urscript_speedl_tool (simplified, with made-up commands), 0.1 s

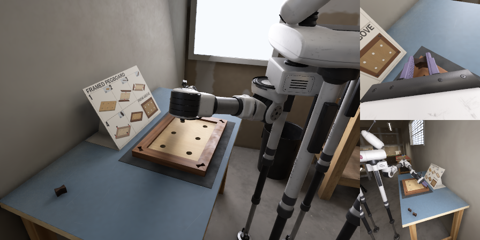R -7 527 1158, -33 58 75, 91 0 40, 31. Base. Camera 1407, 2 48 88, 100 -3 0

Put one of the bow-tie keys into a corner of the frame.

speedl(in_tool([-0.014, 0.001, 0.006, 0.00, 0.00, 0.00]), a=5)
rq_move(255)
set_base([0.000, 0.000, 0.00])
